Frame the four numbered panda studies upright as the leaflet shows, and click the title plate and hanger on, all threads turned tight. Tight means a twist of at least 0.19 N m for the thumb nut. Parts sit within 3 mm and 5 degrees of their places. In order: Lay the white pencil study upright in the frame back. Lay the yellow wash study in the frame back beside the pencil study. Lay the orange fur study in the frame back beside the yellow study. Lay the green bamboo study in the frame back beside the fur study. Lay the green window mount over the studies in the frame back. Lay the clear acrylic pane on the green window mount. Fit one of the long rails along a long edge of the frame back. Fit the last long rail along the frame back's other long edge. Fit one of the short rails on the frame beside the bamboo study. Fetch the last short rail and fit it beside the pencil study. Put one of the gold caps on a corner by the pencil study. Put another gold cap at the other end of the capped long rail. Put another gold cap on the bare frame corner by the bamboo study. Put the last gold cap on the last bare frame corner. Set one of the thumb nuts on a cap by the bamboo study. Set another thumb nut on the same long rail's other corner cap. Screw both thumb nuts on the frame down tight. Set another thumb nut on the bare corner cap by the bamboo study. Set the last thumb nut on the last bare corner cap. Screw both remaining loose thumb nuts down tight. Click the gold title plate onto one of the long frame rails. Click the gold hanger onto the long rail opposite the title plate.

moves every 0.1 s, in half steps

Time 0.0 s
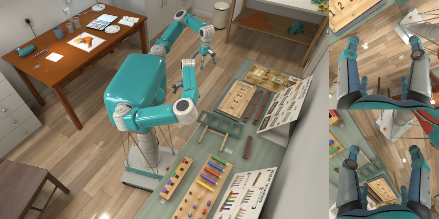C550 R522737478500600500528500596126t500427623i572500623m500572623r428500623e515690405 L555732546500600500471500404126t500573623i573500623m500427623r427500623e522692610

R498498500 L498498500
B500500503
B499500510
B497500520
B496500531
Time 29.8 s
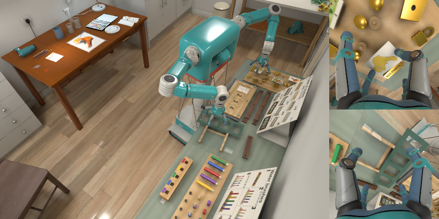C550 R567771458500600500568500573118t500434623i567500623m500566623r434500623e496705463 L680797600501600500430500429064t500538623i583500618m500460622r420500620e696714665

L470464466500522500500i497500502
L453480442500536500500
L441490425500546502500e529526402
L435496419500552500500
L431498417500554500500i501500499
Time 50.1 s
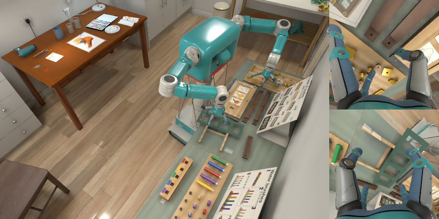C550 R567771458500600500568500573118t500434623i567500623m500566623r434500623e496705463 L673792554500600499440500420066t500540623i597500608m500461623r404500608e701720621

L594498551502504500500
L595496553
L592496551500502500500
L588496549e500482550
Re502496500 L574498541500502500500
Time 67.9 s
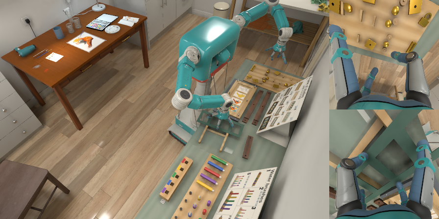C550 R582802473501600501546499589092t500447624i585500617m500553624r416500618e514725456 L701771599500600500413500451045t500529623i596500609m500471623r404500608e692702670

Rt500509500i494500503r505500503
Ri494500503r506500503
Ri494500503
R498498500
Ri496500502r503500501
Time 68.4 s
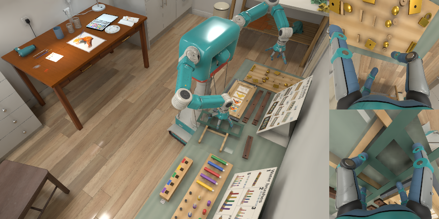C550 R582802472501600501547499589092t500447624i578500620m500553624r423500621e514725456 L701771599500600500413500451045t500529623i596500609m500471623r404500608e692702670

hold
R498496500
R498492500
R500486500
R500474502
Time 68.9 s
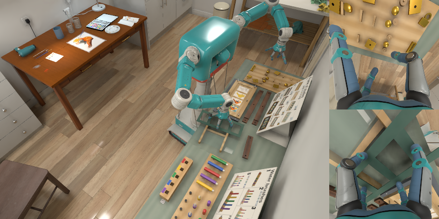C550 R581800472501600501547499589093t500446624i575500622m500553624r425500622e514724456 L701771599500600500413500451045t500529623i596500609m500471623r404500608e692702670

R500466502
R500466502
R500472500
R500484500
hold
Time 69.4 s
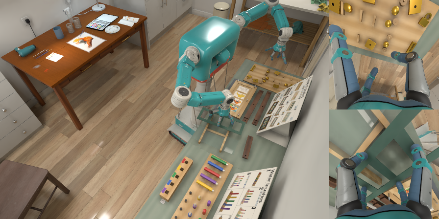C550 R582794472501600501546499589093t500446624i575500622m500553624r425500622e513720456 L701771599500600500413500451045t500529623i596500609m500471623r404500608e692702670

hold
R506498512500492500500
R516498524500484500500
R528496540500472500500
R537496554500462500500
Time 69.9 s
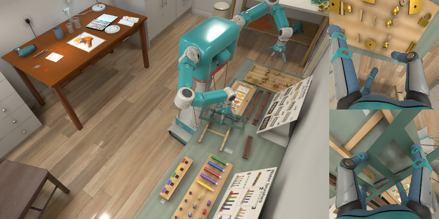C550 R586794479501600501531499595093t500446624i575500622m500553624r425500622e517722455 L701771599500600500413500451045t500529623i596500609m500471623r404500608e692702670

R543498562500456500500
R545498564500454500500
R545496564500456500500
R543496564500456500500
R543496564500454500500
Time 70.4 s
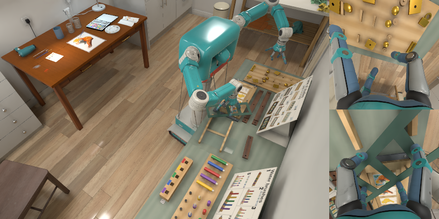C550 R597793495500600501493499600093t500446624i575500622m500553624r425500622e537728456 L701771599500600500413500451045t500529623i596500609m500471623r404500608e692702670

R545498564500454498500e578506515
R545498564500456498500
R543496564500456500500
R543496564500456500500
R543498564500456500500
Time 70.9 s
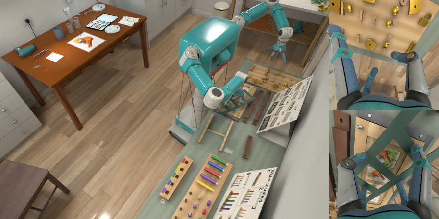C550 R611793514500600501448499585093t500446624i575500622m500553624r425500622e559730461 L701771599500600500413500451045t500529623i596500609m500471623r404500608e692702670

R545498564500454500500
R543498562500456500500
R539500558500460500500
R534504550500466500500
R522508532500478500500
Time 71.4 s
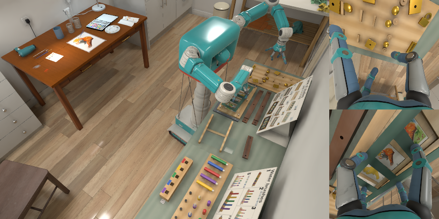C550 R622795529499600500420499560093t500446624i575500622m500553624r425500622e577731472 L701771599500600500413500451045t500529623i596500609m500471623r404500608e692702670

R510508516500488498500
R502504506
hold
hold
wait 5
R500502502500498500500
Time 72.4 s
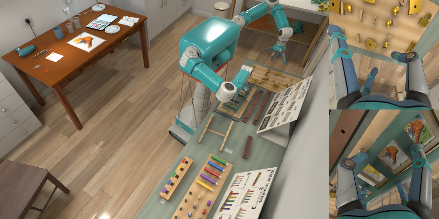C550 R623796531500600500418500558093t500446624i575500622m500553624r425500622e578732474 L701771599500600500413500451045t500529623i596500609m500471623r404500608e692702670

R500508504
R500512504500496500500
R500516504
R500516504500498500500
R498514502
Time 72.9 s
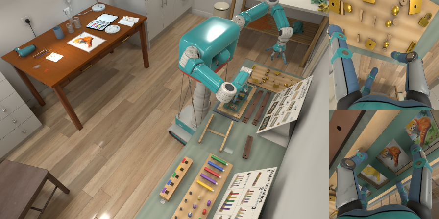C550 R623800531500600500417499556093t500446624i575500622m500553624r425500622e579734475 L701771599500600500413500451045t500529623i596500609m500471623r404500608e692702670

R498510500
R500510500
R500506502
R498504502
hold
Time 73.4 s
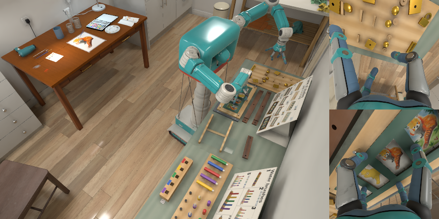C550 R623803531500600500417500556093t500446624i575500622m500553624r425500622e579736475 L701771599500600500413500451045t500529623i596500609m500471623r404500608e692702670

hold
Rt500509500
Rt500507500i505500498m500490500r494500498
Rt500501500i512500494m500499500r488500494
Rt500498499i517500489m500505499r485500491
Rt500497499i514500490m500506499r486500490
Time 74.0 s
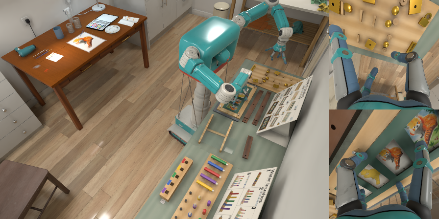C550 R623803531500600501417499556093t500446623i586500617m500553624r414500617e578736475 L701771599500600500413500451045t500529623i596500609m500471623r404500608e692702670

Rt500496500i510500493
Rt500498500i506500495m500507499r494500495
Rm500507499
Rm500508499
Ri503500497m500508498r499500499
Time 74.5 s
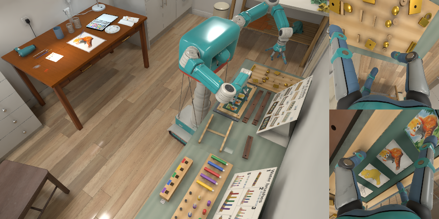C550 R623803531500600500417499556099t500443623i594500611m500555624r405500609e578736475 L701771599500600500413500451045t500529623i596500609m500471623r404500608e692702670

R498494502i503500497
R498484502m500508498
R498470502t500499500
R496456498
R490452486500506500500t500495500m500510498
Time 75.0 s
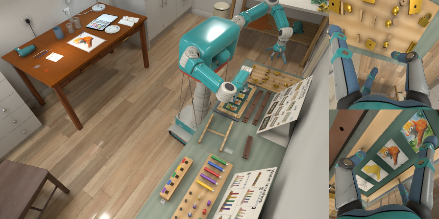C550 R622796531500600500417500556107t500442623i594500611m500562622r404500609e578733474 L701771599500600500413500451045t500529623i596500609m500471623r404500608e692702670

R474462462500518500500t500491500m500507500
R461476440500530500500m500503501
R449490423500538500500t500496500
R443494415500540500500m500498501
R441496411500542500500
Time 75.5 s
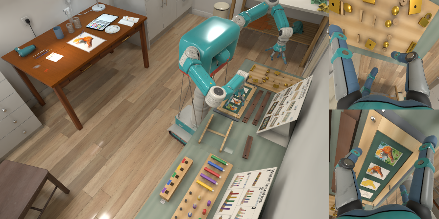C550 R610792512500600501439499579120t500434623i594500611m500567623r404500608e561729462 L701771599500600500413500451045t500529623i596500609m500471623r404500608e692702670

R441498411500542500500
R441496411500542502500
R441496411500542502500
R441496413498542500500
R441496413498542500500
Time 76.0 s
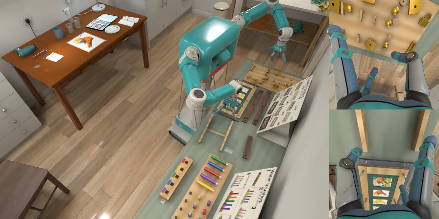C550 R596792489500600501471499596119t500434623i594500611m500567623r404500609e533724455 L701771599500600500413500451045t500529623i596500609m500471623r404500608e692702670

R441496411500544500500
R441496413500542502500
R441496411500542502500
R441496411500542500500e432470511
R441496411498542500500
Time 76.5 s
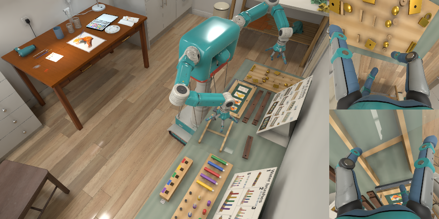C550 R580791465500600501512499599119t500434623i594500611m500567623r404500609e510717457 L701771599500600500413500451045t500529623i596500609m500471623r404500608e692702670

R441496413498542500500
R445498417500540500500
R453498426500536500500
R466498452500524500500
R482498476498512500500
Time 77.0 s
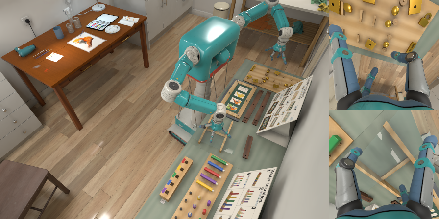C550 R566791444501600501545499589119t500434623i594500611m500567623r404500609e500713460 L701771599500600500413500451045t500529623i596500609m500471623r404500608e692702670

R492500492
R496502498500502502500
hold
R500500500
hold
R500498502
hold
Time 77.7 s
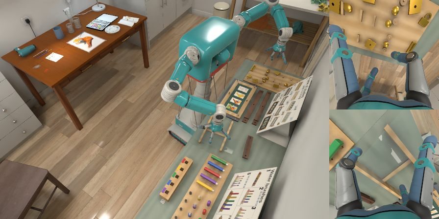C550 R566792443500600501547499588119t500434623i594500611m500567623r404500609e500713460 L701771599500600500413500451045t500529623i596500609m500471623r404500608e692702670

hold
R500506500
R500516500500500498500
R500528498
R502536498
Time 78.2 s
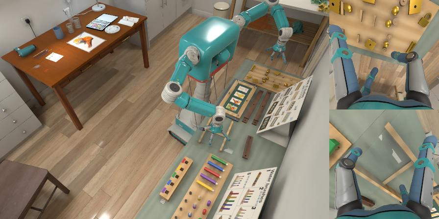C550 R566797443501600501547499589119t500434623i594500611m500567623r404500609e500715460 L701771599500600500413500451045t500529623i596500609m500471623r404500608e692702670

R502534498
R500526500
R498516500
R498506500
hold
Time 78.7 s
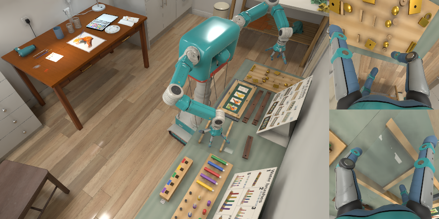C550 R566802442501600501547499588119t500434623i594500611m500567623r404500609e502719459 L701771599500600500413500451045t500529623i596500609m500471623r404500608e692702670

hold
Rt500504500m500495500
Rt500512500m500488500
Rt500504501i502500498m500494502r501500501
Rt500504501i500500499m500492502r504500503
Ri499500501r505500504
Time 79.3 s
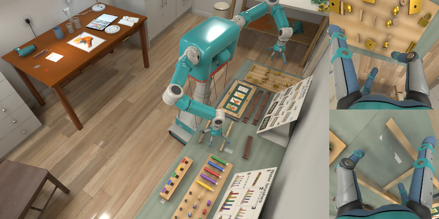C550 R566802442501600501547499588107t500439624i592500612m500560624r406500610e502719459 L701771599500600500413500451045t500529623i596500609m500471623r404500608e692702670

Rt500505501i499500501m500492501r505500504
Rt500506500r504500503
Ri499500500m500492500r504500503
R498498500t500506500r504500503
Ri499500501m500491500r504500503
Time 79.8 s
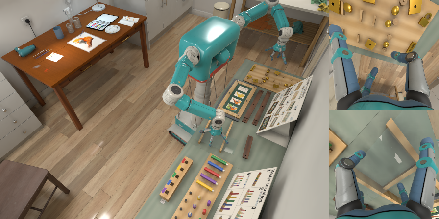C550 R566802442501600501547499588103t500441623i590500614m500558624r412500615e502719459 L701771599500600500413500451045t500529623i596500609m500471623r404500608e692702670

Rt500507501i496500503
Rt500507500m500490500
R500500502t500508500i498500501m500489500r502500501
Rt500509500i498500501m500488500r503500502
Rt500508500i497500502m500487500r504500502
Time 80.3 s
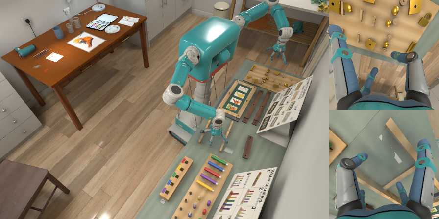C550 R566802443501600501547499588093t500447624i586500616m500553623r416500618e502718459 L701771599500600500413500451045t500529623i596500609m500471623r404500608e692702670

Rt500509500i494500503m500486500r505500503
Ri494500503m500485500r505500503
R498500500t500509500i495500503r505500503
Ri495500503
hold
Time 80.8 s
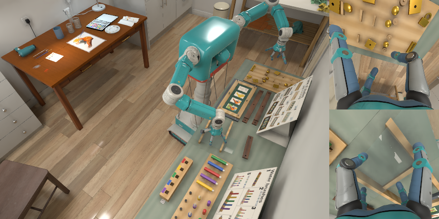C550 R566802443501600501547499588092t500447623i579500620m500553623r422500621e502718459 L701771599500600500413500451045t500529623i596500609m500471623r404500608e692702670

R498498500
R498496500
R498492500
R498486500
R500474500
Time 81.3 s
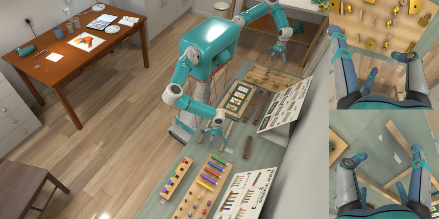C550 R566801442501600501547499588093t500446624i577500622m500552624r423500622e501718459 L701771599500600500413500451045t500529623i596500609m500471623r404500608e692702670

R500464500
R500464502
R500472502
R500482500
hold
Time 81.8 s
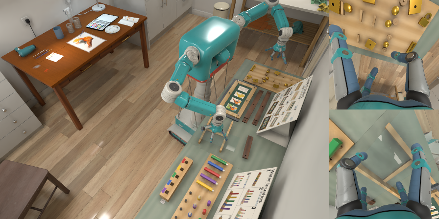C550 R566793442501600501547499588093t500446624i577500622m500552624r423500622e500715460 L701771599500600500413500451045t500529623i596500609m500471623r404500608e692702670

hold
hold
R510498516500492498500
R522498536500484498500e512496496
R537496560500472500500
R551496579498464500500
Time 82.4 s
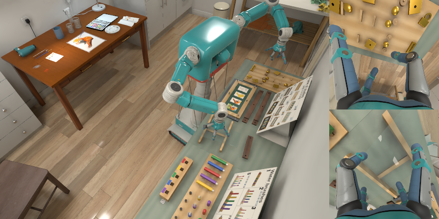C550 R571794450501600501535499594093t500446624i577500622m500552624r423500622e503715459 L701771599500600500413500451045t500529623i596500609m500471623r404500608e692702670

R555498587498460500500
R557498589500460500500
R557496589500458502500
R557496591500458500500
R557498591500460500500
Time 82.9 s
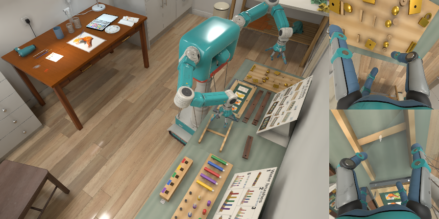C550 R587794474500600500497500600093t500446624i577500622m500552624r423500622e519721455 L701771599500600500413500451045t500529623i596500609m500471623r404500608e692702670

R557498591500460500500
R557496589500458500500e594516503
R557496589500458500500
R557496589502460500500
R557498589502460500500
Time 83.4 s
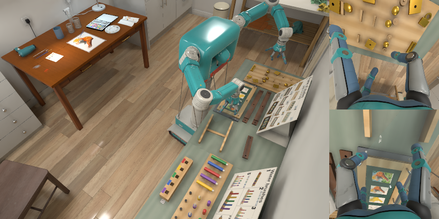C550 R603794498500600500459500591093t500446624i577500622m500552624r423500622e545727457 L701771599500600500413500451045t500529623i596500609m500471623r404500608e692702670

R557498589500460500500
R557496591500458500500
R557496591500458500500
R555498589500460500500
R547504576500466500500
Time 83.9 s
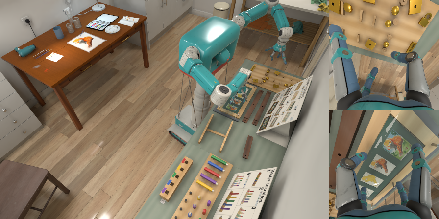C550 R617794521499600500429499571093t500446624i577500622m500552624r423500622e572731469 L701771599500600500413500451045t500529623i596500609m500471623r404500608e692702670

R537510560500474500500
R522514536500484500500
R508514514
R500508502
hold
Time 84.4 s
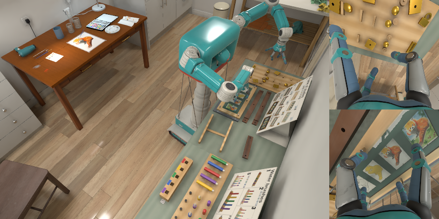C550 R624798532499600499418499558093t500446624i577500622m500552624r423500622e580733476 L701771599500600500413500451045t500529623i596500609m500471623r404500608e692702670

R498498502500498500500
hold
hold
hold
hold
hold
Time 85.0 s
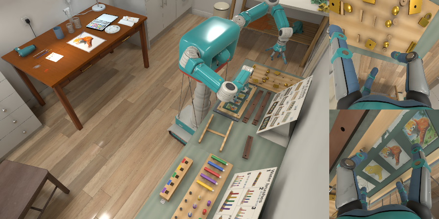C550 R624798532499600499418499557093t500446624i577500622m500552624r423500622e580733476 L701771599500600500413500451045t500529623i596500609m500471623r404500608e692702670

hold
hold
R496500500
R494504500500498498500
R492510502
R492512502500498500500
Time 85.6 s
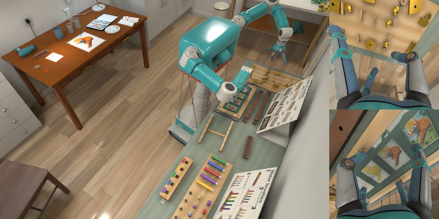C550 R623799532499600500417500556093t500446624i577500622m500552624r423500622e579734475 L701771599500600500413500451045t500529623i596500609m500471623r404500608e692702670

R494512502500498500500
R498512500
R498508500
R498504500
hold
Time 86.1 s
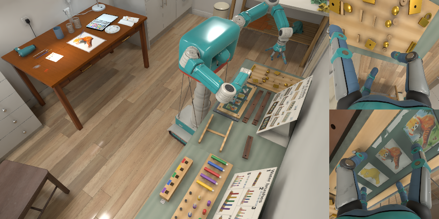C550 R622802531499600500417500555093t500446624i577500622m500552624r423500622e579736475 L701771599500600500413500451045t500529623i596500609m500471623r404500608e692702670

hold
hold
R498498502t500509500i501500499m500487500r499500499
Rt500504500i509500495m500495500r491500495
Rt500499500i512500493m500503500r488500493
Rt500497500i514500491m500506500r489500493
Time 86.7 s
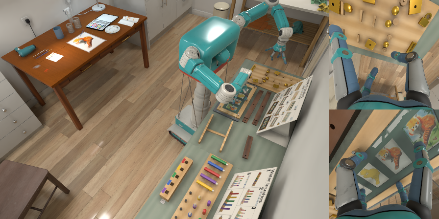C550 R622803531499600500417500555093t500445624i583500618m500552624r416500618e579736476 L701771599500600500413500451045t500529623i596500609m500471623r404500608e692702670

R500498502i511500492m500507499r490500493
Ri509500493m500508499r491500493
Rm500508499
R498498502m500508498
Rm500508498
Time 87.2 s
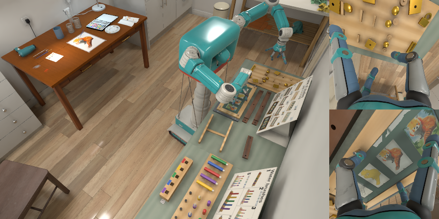C550 R623803531499600500417500555099t500442624i596500609m500555624r405500609e579736476 L701771599500600500413500451045t500529623i596500609m500471623r404500608e692702670

hold
Rm500508498
hold
Rt500499499m500508498
Rm500509498
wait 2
Rt500498500m500510499
Rm500510498
Rt500497500m500510498
hold
R496496502m500510498
R498494502
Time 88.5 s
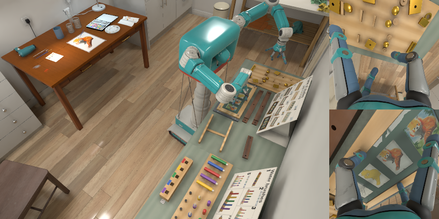C550 R623803531499600500417500556100t500443623i596500609m500557624r404500609e579736476 L701771599500600500413500451045t500529623i596500609m500471623r404500608e692702670

R496492500m500511497
R492490494t500496499
R484490484t500507500m500496499
R476492470t500513500m500488500
R470496460m500486501
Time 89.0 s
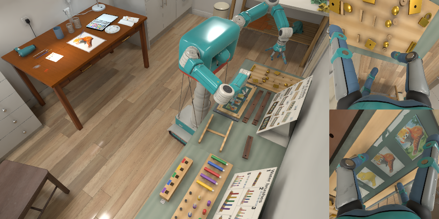C550 R619801526499600500417500556087t500451623i596500609m500552623r404500609e575735472 L701771599500600500413500451045t500529623i596500609m500471623r404500608e692702670

R468498456t500507500m500487501
R468498456m500489500
R468498456m500495500
R468498456t500504500m500496500
R468498454500500498500t500498500m500495500
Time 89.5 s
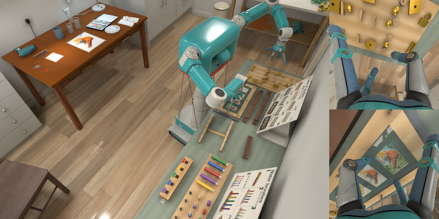C550 R611801514500600500417500555070t500457623i596500609m500541623r404500609e563732464 L701771599500600500413500451045t500529623i596500609m500471623r404500608e692702670

R468498456t500502500i498500502m500490499r501500501
R468498456t500501500i500500499m500499500r500500499
R468498456t500507499i499500500m500496499r501500500
R468498458t500503500i501500499m500504500r499500499
R472498462i502500498r498500498
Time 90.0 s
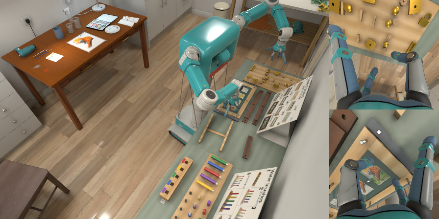C550 R603801503501600500417501556062t500461623i593500611m500536623r407500611e549729458 L701771599500600500413500451045t500529623i596500609m500471623r404500608e692702670

R480498472i502500498r498500498
R488496484i503500497r497500497
Rr498500498
R500498500i503500497r498500498
R500500502
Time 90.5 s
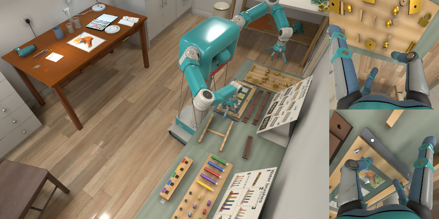C550 R601801498501600500417501555065t500460623i593500612m500539623r408500612e544728457 L701771599500600500413500451045t500529623i596500609m500471623r404500608e692702670

R500502500r496500496
R498504500
R498504502
R500504502
R500504502
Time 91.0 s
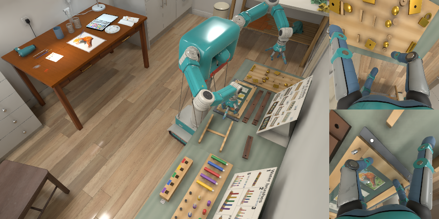C550 R601803498501600500417501555066t500460623i592500612m500539623r408500612e544729457 L701771599500600500413500451045t500529623i596500609m500471623r404500608e692702670

R500500504
R502498504
R502498504
R502498504
R502496504
